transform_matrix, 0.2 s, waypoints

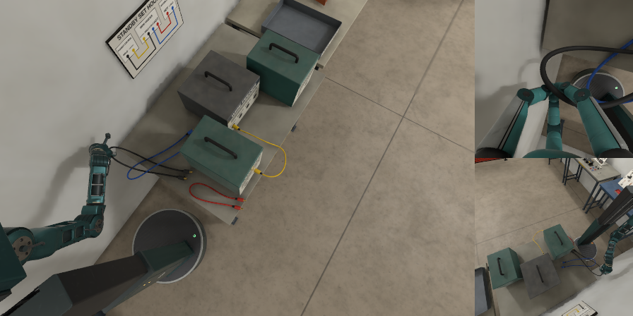R 457 -201 924, 24 2 -97, -97 0 -24, 0, tips 0 -6 154, 6 3 154, -5 3 155. Base. Camera -278 -508 2102, 24 -16 -96, -64 -77 -3
matrix: 0.000 -0.970 0.244 0.457 -1.000 0.004 0.016 -0.201 -0.016 -0.244 -0.970 0.924; gripper: 0.000; thumb: 0.000 -0.006 0.154; index: 0.006 0.003 0.154; middle: -0.005 0.003 0.155
base: 0.000 0.000 0.000

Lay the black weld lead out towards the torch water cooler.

matrix: 0.018 -0.983 0.180 0.444 -0.994 -0.037 -0.102 -0.231 0.107 -0.177 -0.978 0.964; gripper: 0.052; thumb: 0.000 0.027 0.130; index: -0.031 -0.018 0.117; middle: 0.034 -0.019 0.115
